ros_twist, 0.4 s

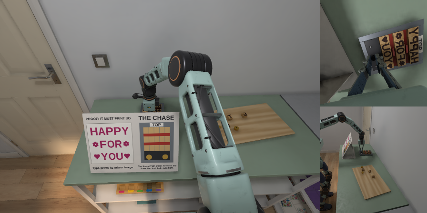R 611 167 849, 0 -1 -100, 100 -6 0, 14. Base. Camera 1 132 1567, 71 -2 -71, -3 -100 0

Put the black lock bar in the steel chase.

twist: {linear: {x: 0.000, y: 0.000, z: 0.000}, angular: {x: 0.00, y: 0.00, z: 0.00}}
gripper: {position: 0.026}
cmd_vel: {linear: {x: 0.000, y: 0.000}, angular: {z: 0.000}}
